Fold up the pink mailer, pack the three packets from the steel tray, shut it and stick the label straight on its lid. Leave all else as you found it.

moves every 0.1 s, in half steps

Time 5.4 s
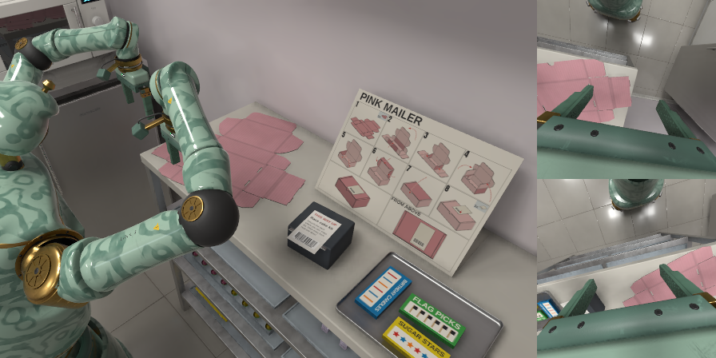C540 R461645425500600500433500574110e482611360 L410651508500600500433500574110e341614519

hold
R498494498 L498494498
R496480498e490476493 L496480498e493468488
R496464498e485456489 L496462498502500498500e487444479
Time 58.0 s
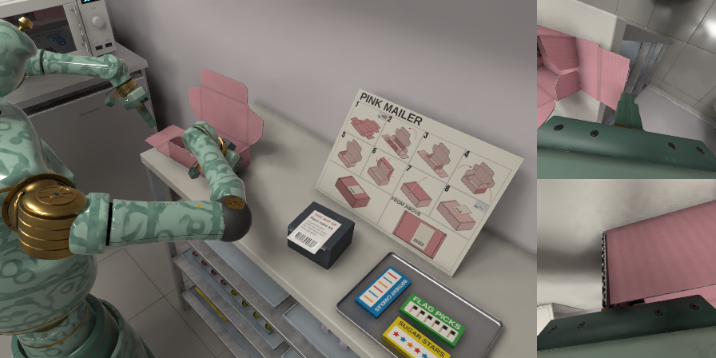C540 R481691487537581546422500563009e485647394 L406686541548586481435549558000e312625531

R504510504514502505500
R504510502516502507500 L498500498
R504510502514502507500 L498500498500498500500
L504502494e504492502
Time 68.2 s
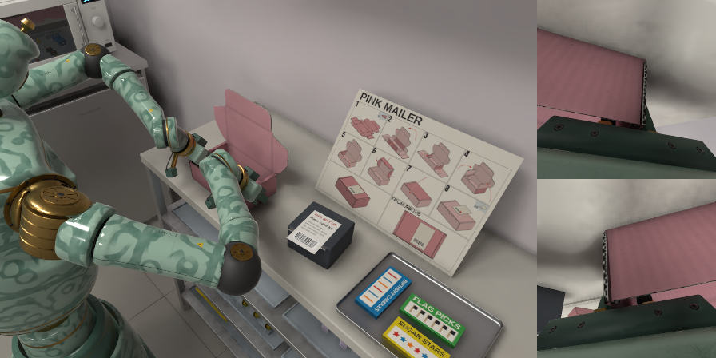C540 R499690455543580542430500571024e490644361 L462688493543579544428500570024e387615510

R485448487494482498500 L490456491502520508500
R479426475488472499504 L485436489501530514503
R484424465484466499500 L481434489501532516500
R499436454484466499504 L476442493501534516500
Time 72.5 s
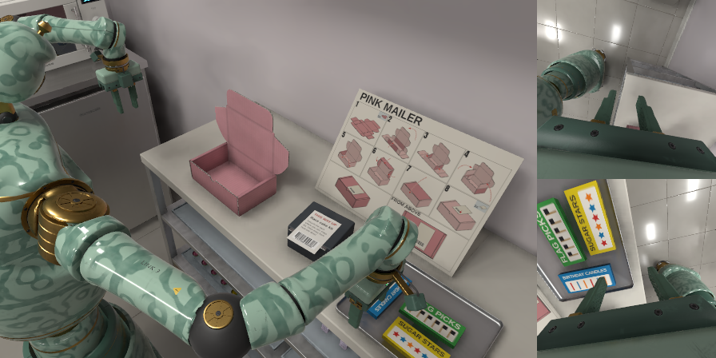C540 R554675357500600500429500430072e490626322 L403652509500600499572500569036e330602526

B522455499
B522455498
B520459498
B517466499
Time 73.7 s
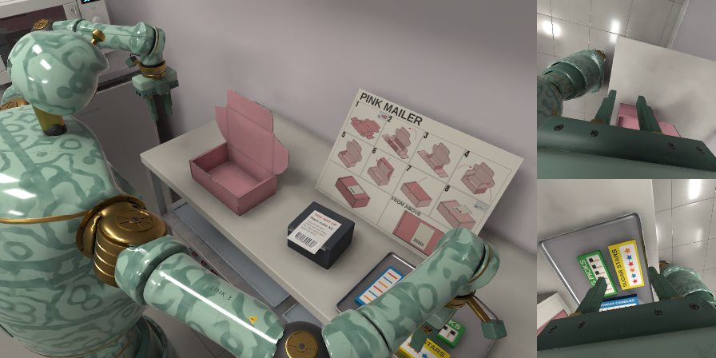C540 R578675347500600500428500430072e515626312 L427652500500600500573500569036e357602517

hold
hold
hold
R494524504500498500494
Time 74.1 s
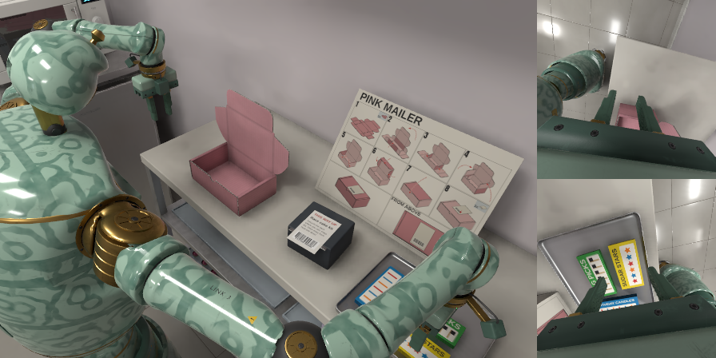C540 R578676347500600500428500430072e515626312 L427652501500600500573500569036e357602517

R490548507
R492556506500498500500
R496552502
R498542502
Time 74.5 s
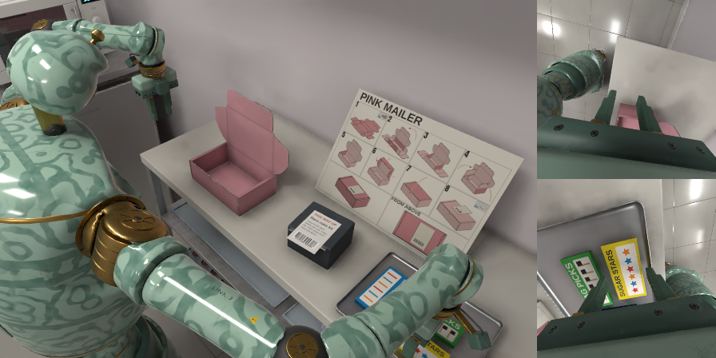C540 R576688348500600500429500429066e515628311 L427652501500600500573500569036e357602517

R500532500
R500516500
R498504500
hold
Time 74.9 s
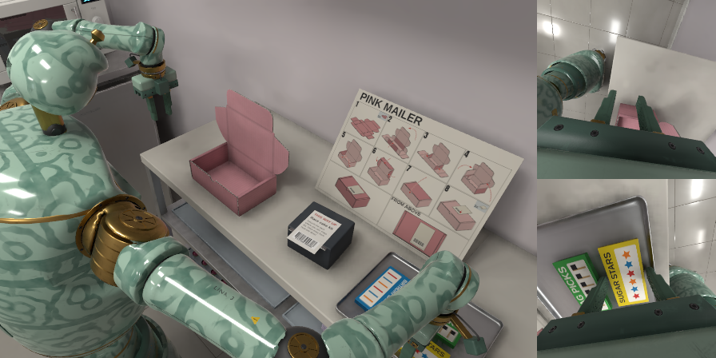C540 R576691348500600500429500429066e515629311 L427652501500600500573500569036e357602517

R500498500500500500486
hold
R500500500
hold
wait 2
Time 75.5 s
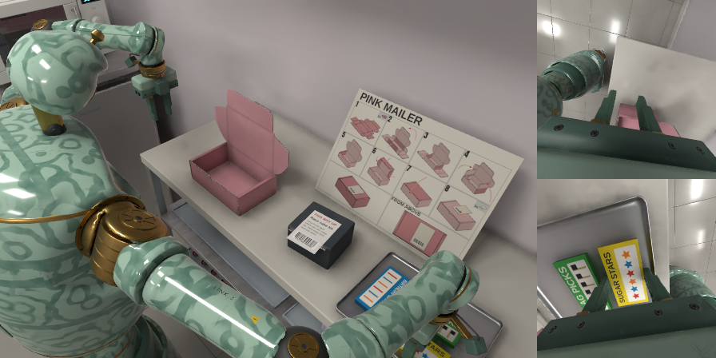C540 R576691348500600500429500429057e515629311 L427652501500600500573500569036e357602517

R496462504
R487426513
R470422536
R453440561
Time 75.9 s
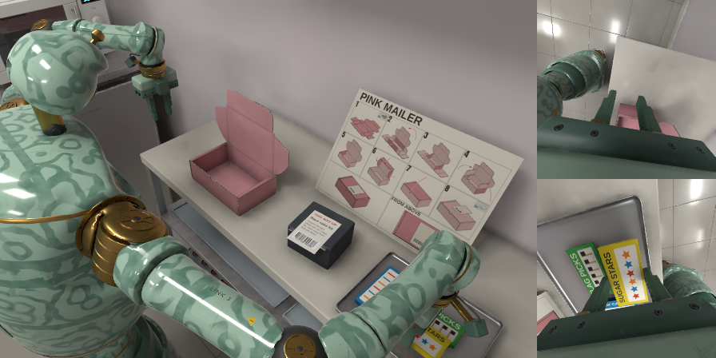C540 R575681350500600500429500429057e514627310 L427652500500600500573500569036e357602517

R444456577
R439462583
R437464585
R437466585500502502500
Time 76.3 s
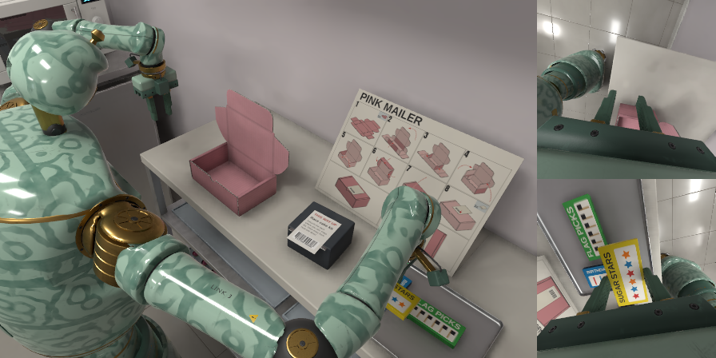C540 R563672367501600500429500429057e516626313 L427652501500600500573500569036e357602517

R435472585
R435478585
R433486584
R433494586
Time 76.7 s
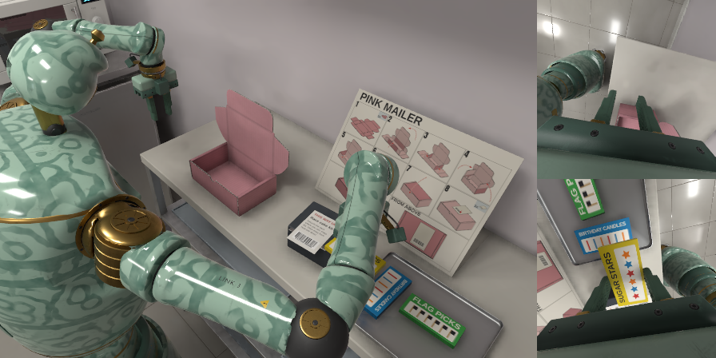C540 R549667385500600500428500430057e521627322 L427652501500600500573500569036e357602517

R431498586
R433498584
R433498584
R431498584
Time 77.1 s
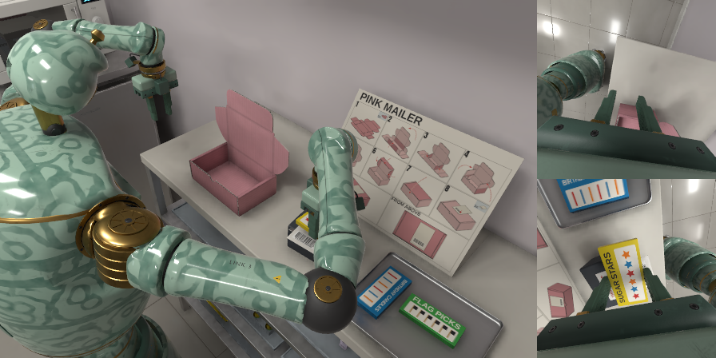C540 R533666406500600500428500430057e526628336 L427652501500600500573500569036e357602517

R431498584500502500500
R433500582
R431506582
R430510580
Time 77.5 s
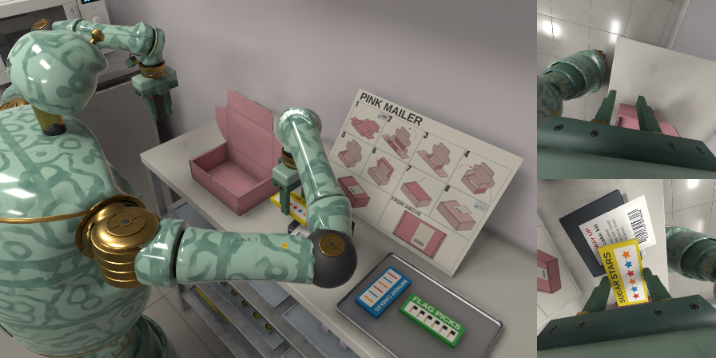C540 R519667424500600499428500431057e528627355 L427652501500600500573500569036e357602517

R428512578
R428512576
R426510576
R426504576
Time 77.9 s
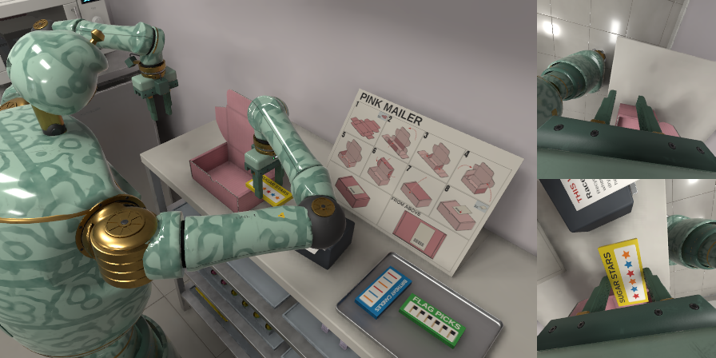C540 R505669439501600499428500431057e526626374 L427652501500600500573500569036e357602517

R424500578
R426498578e463500590
R426498578
R428504574502500502500
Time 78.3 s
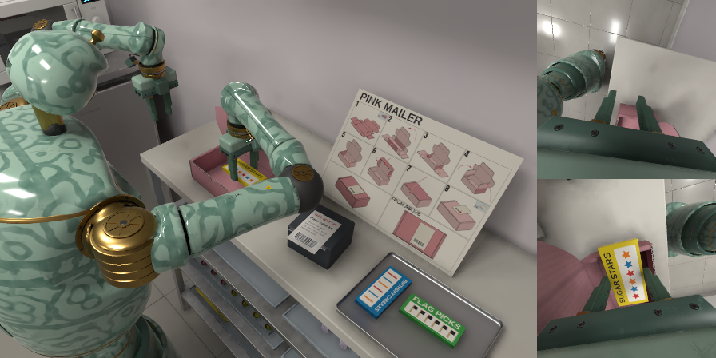C540 R487670458501600499428500431057e517625394 L427652501500600500573500569036e357602517

R438530563
R453558548
R477574527
R493576510
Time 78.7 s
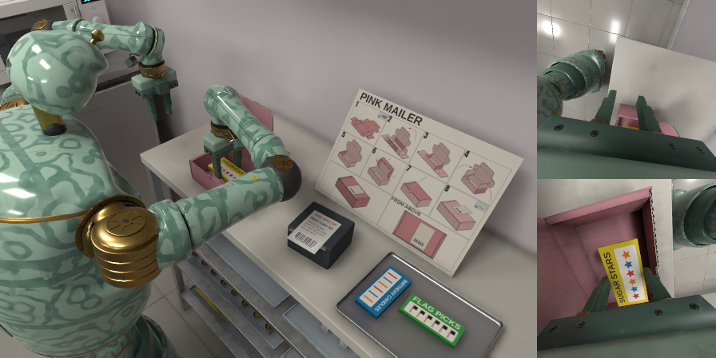C540 R476680469500600499428500431057e509632405 L427652501500600500573500569036e357602517

R502564500e494556494
R502546498502500500510
R502522498500500500508
R500506498
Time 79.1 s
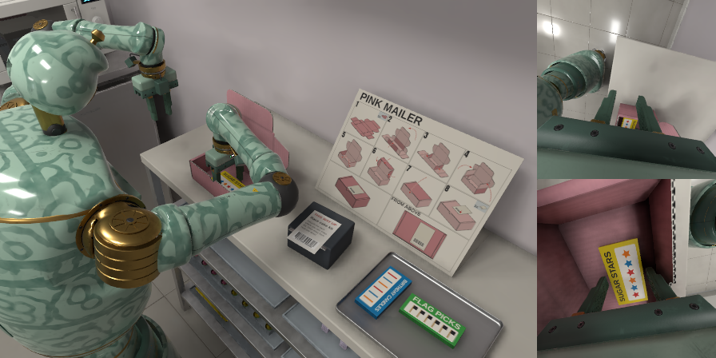C540 R477691469500600500428500431065e508640404 L427652501500600500573500569036e357602517

hold
hold
hold
R500462500
R502422496
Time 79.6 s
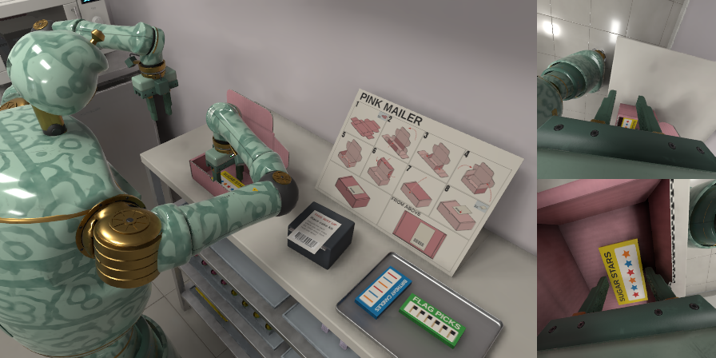C540 R477688469500600500428500431065e508638405 L427652501500600500573500569036e357602517

R511406487
R524416471
R547446448500500500500
R566478430e548492427
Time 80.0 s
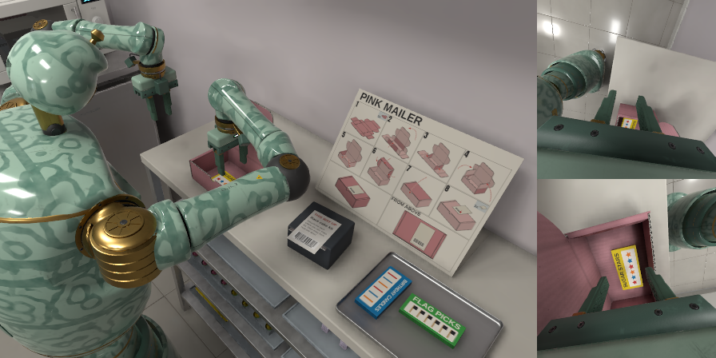C540 R482671463500600501428501431065e514625399 L427652501500600499573500569036e357602517

R574494422e547506416
R574498422e541506414
R570496424498506500500e535502412
R568494426498514500500
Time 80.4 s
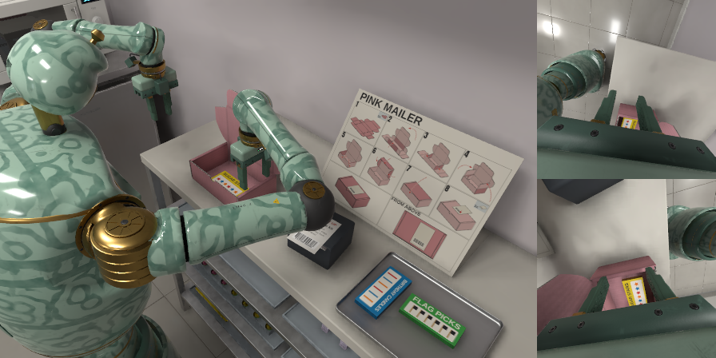C540 R498670447500600501426501432065e524627380 L427652501500600499573500569036e357602517

R562492433498524500500
R557492439498532500503
R555490443498536500500
R553488443500538500500
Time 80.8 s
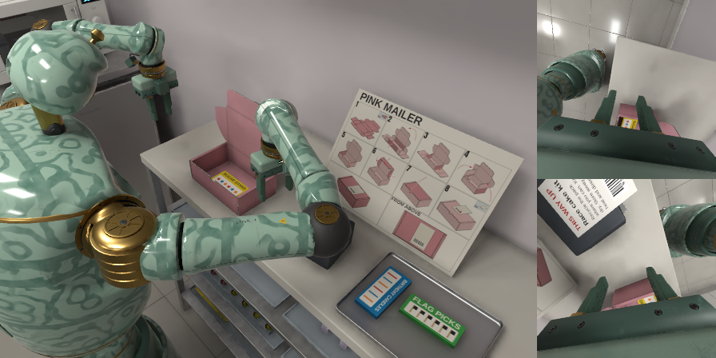C540 R510668433500600500414500450068e528624364 L427652501500600499573500569036e357602517

R551490443500538500500
R553492443498536500500
R555494445498536500500
R555496445500538500500
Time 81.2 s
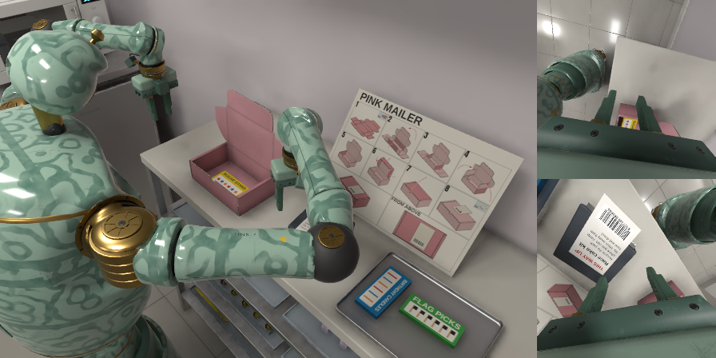C540 R522666421500600500403500476068e528622350 L427652501500600500573500569036e357602517

R553498445500538500500
R553498445498536500500
R555500445498536500500
R555500445500536500500
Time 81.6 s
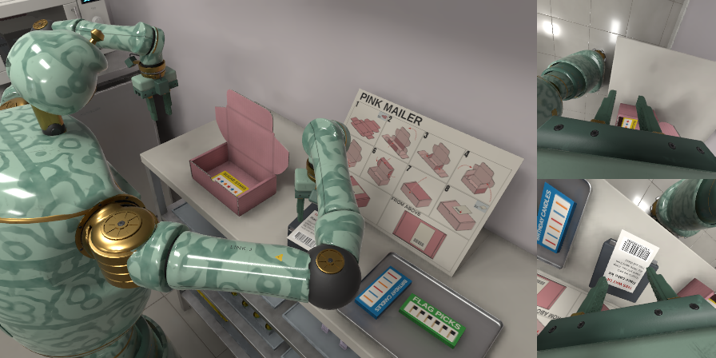C540 R534666409500600500400500503068e526621338 L427652501500600500573500569036e357602517

R555498445500538500500
R553498445500538500500
R553500445500536500500
R555500445500536498500
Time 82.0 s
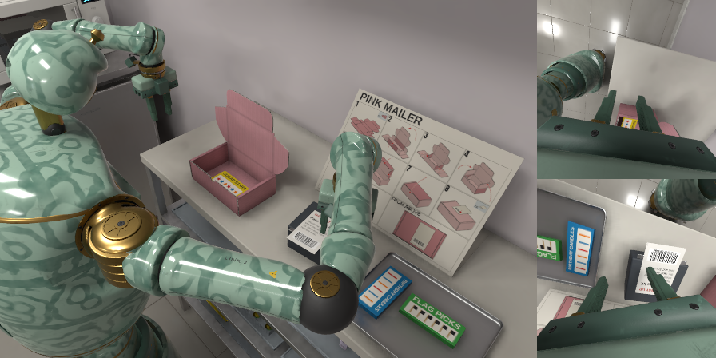C540 R546666397499600501405499531068e524621329 L427652501500600500573500569036e357602517

R555502445498538498500
R553504447498538500500
R551514451500536500500
R551526455500536500500
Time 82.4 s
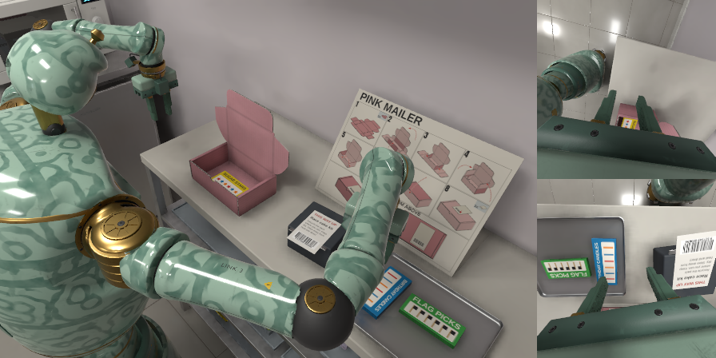C540 R556667387500600500415500553068e522622324 L427652501500600500573500569036e357602517

R548536461500536500500
R542538466500532498500
R523524479500518498500
hold
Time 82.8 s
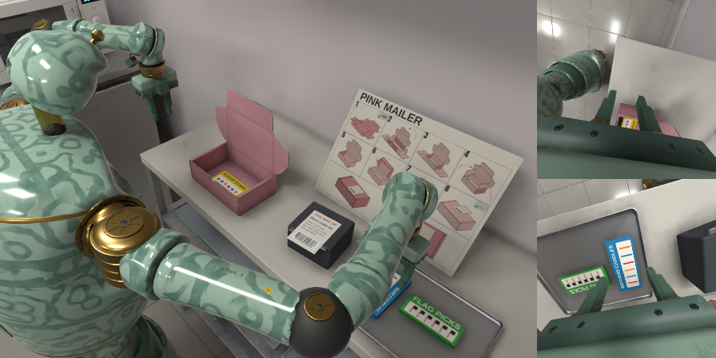C540 R566675379500600500431500573068e521624323 L427652501500600500573500569036e357602517

R500498500
R500498500500500500500
R500500500
R500504500
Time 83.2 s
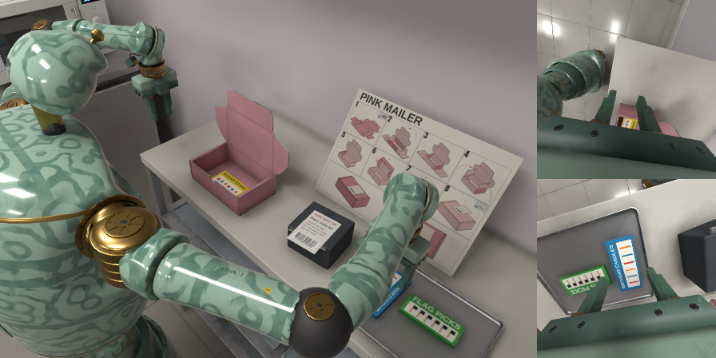C540 R566675379500600500432500573068e521624323 L427652501500600500573500569036e357602517

R502524502
R504546502
R506556502
R506554502500500500497
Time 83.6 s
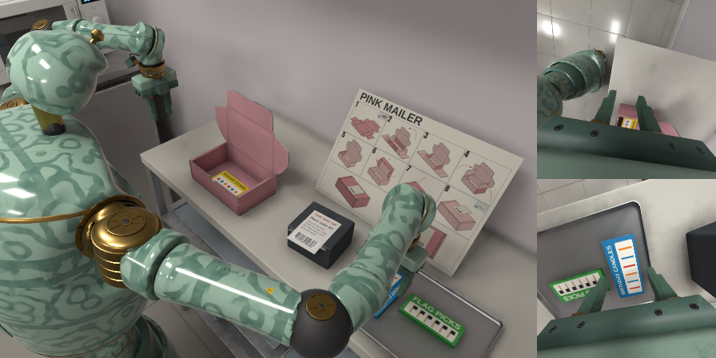C540 R567683379500600500432500573068e522626324 L427652501500600500573500569036e357602517

R504542500500498498497
R502530500
R500516500
hold
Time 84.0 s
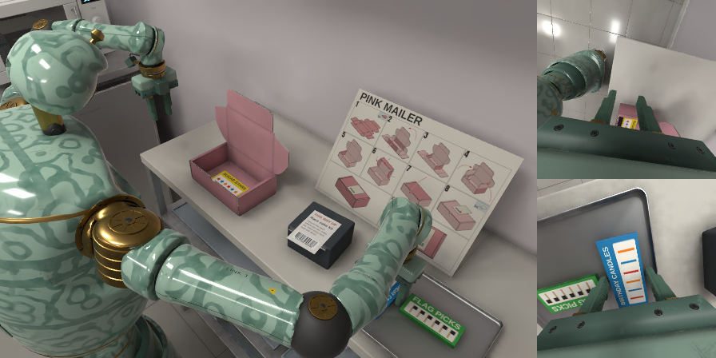C540 R568691380500600500431501572065e522628325 L427652501500600500573500569036e357602517

hold
R500498498500500500486
hold
hold
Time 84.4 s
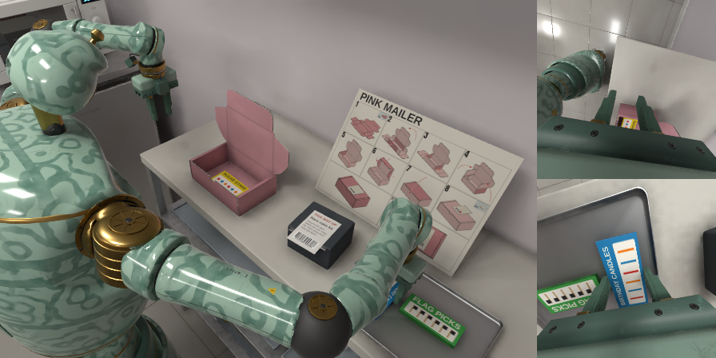C540 R568691379500600500431501572056e522628324 L427652501500600500573500569036e357602517

hold
hold
R498500500
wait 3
R498466500500486500500
R494434504500470500500
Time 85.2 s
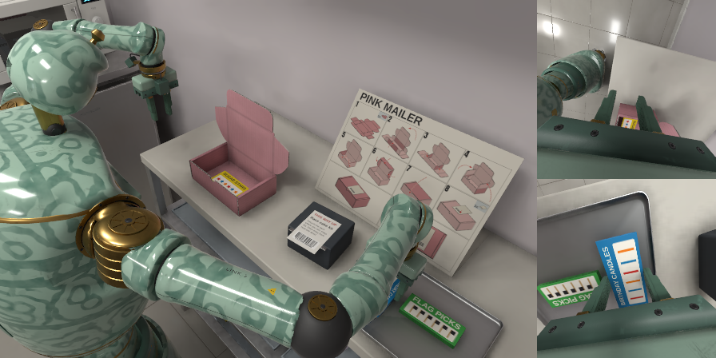C540 R568686380501600500426500567056e522628324 L427652501500600500573500569036e357602517

R483420509500464500500
R473426519500464500500
R463434526500462500500
R454442534500462500500
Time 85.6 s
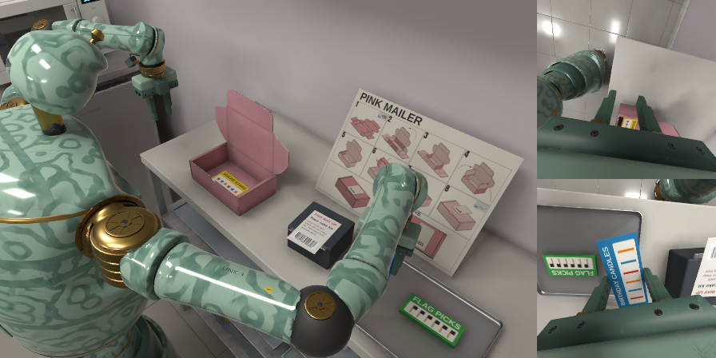C540 R563673383501600500412500547056e522624324 L427652501500600500573500569036e357602517

R448456543500462500500
R443472549498462502500
R439488555498462502500
R439496557500462500500
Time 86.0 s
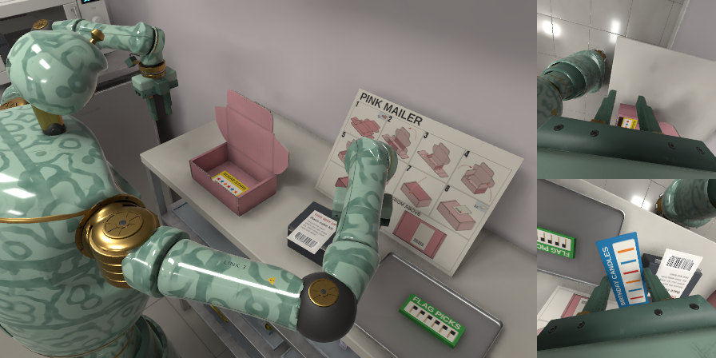C540 R549666395500600500401501517056e523622328 L427652501500600500573500569036e357602517

R437498559500462500500
R437498559500464500500
R439500559500464500500
R439500559502462502500
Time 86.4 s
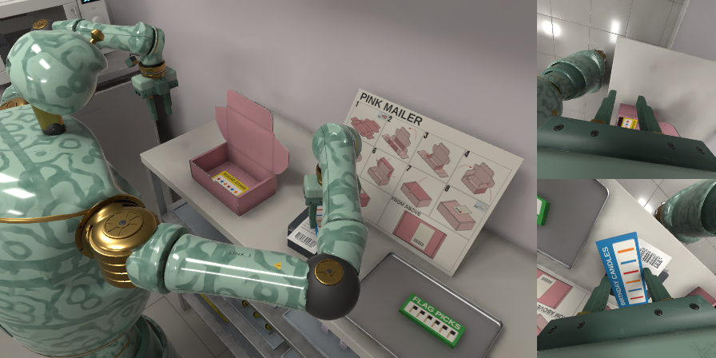C540 R538666406501600499400501493056e526622336 L427652501500600500573500569036e357602517

R439498559502462502500
R437498557500464500500
R437500557500464500500
R439502559500462500500
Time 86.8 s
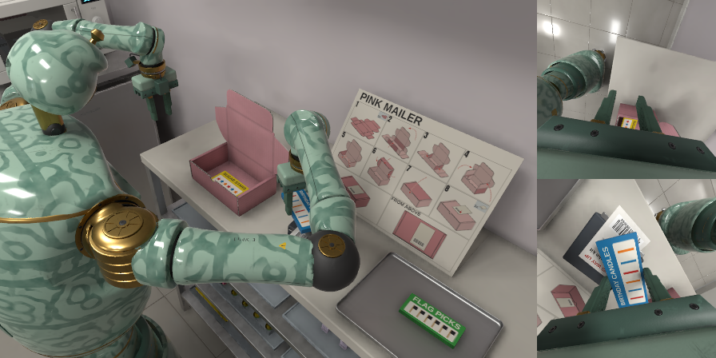C540 R523667421500600500407500462056e528623348 L427652501500600500573500569036e357602517

R441504559500462500500
R441508559502464500500
R441512559502464500500
R441512561500464500500
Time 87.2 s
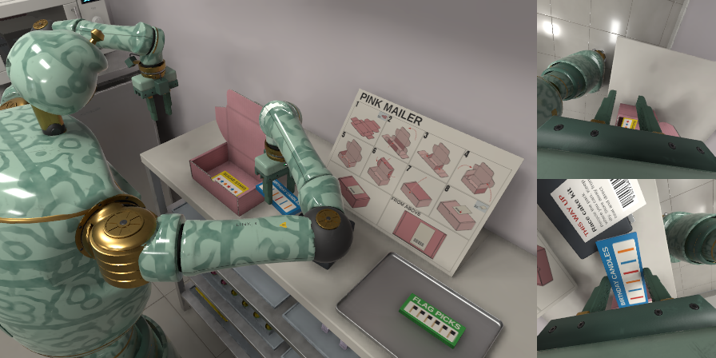C540 R510669434501600500422500438056e528624363 L427652501500600500573500569036e357602517

R436508565500474500500
R430504570502488500500
R428502574502496500500
R426500576e467500590
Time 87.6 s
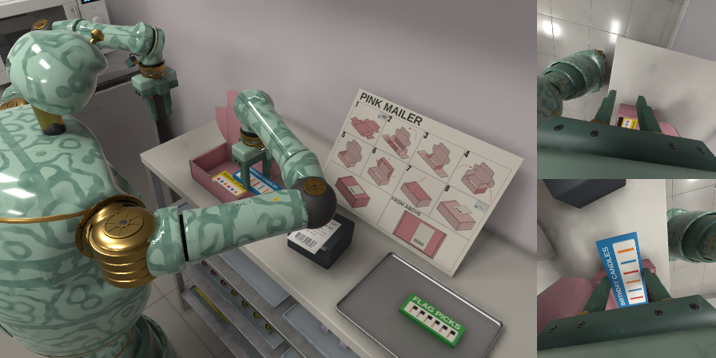C540 R495670449501600499428500431056e523624381 L427652501500600500573500569036e357602517

R424498578e461500588
R426502576e455500586
R432516570e452510577
R440534563
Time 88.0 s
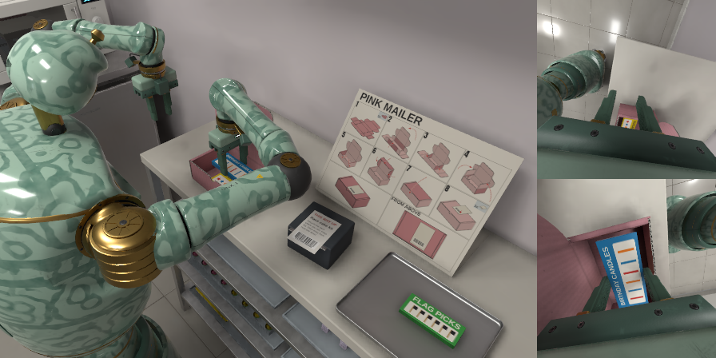C540 R480672465501600499428500431056e514625400 L427652501500600500573500569036e357602517

R464556538502502502500
R487572513
R500564500
R502544498502500500510
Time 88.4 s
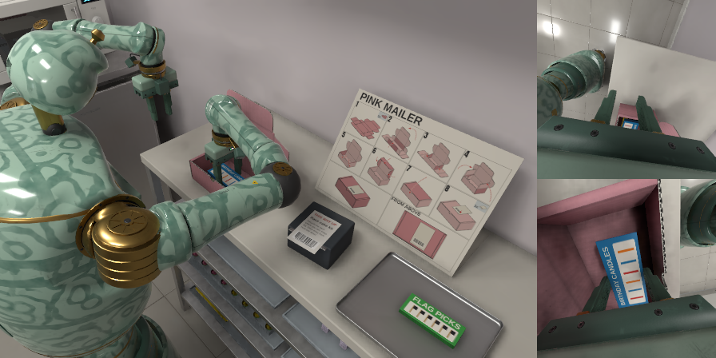C540 R477686469500600500428500431056e509634405 L427652501500600500573500569036e357602517

R500522500500500500508
hold
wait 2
R500498498
hold
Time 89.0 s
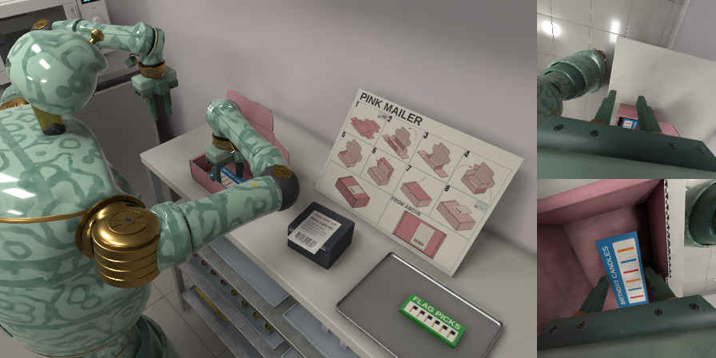C540 R477688469500600500428500431064e509636405 L427652501500600500573500569036e357602517

hold
R500460498
R502424494
R519418477
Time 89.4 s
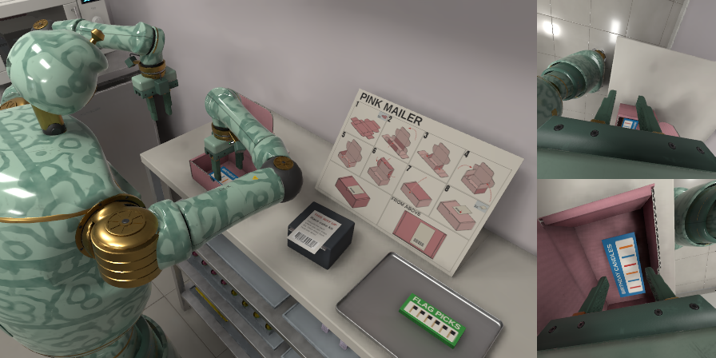C540 R477677468500600500428500431064e510630404 L427652501500600500573500569036e357602517

R538434456e534460460
R560462437500500500500e546482434
R570486428e548496421
R574496422e545504412
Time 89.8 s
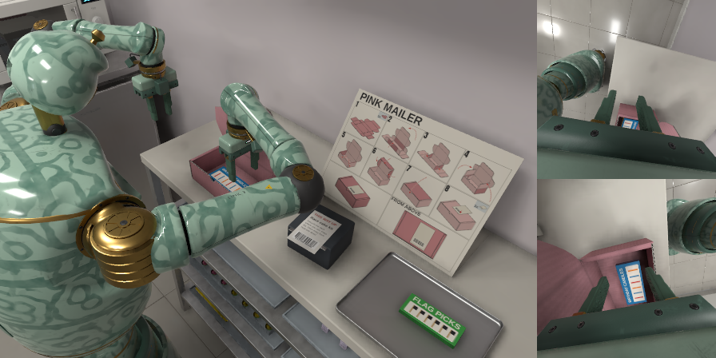C540 R488670457500600501427500431064e519625392 L427652501500600500573500569036e357602517

R574498420
R574496420
R574492420498498500500
R574488420
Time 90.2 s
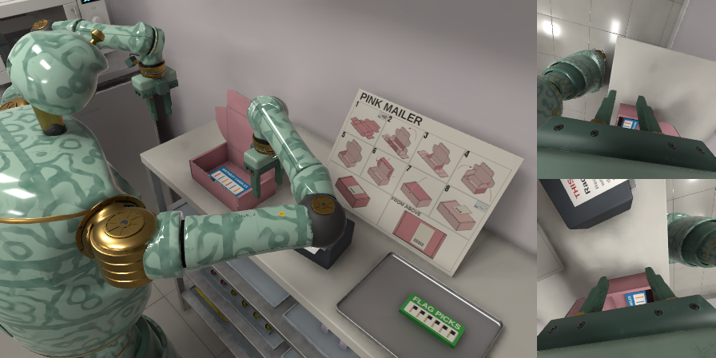C540 R504669440500600501428500431064e526625372 L427652501500600500573500569036e357602517

R574486420498498498500
R576486422
R578490422500498500500e501506416
R578494424e496512422
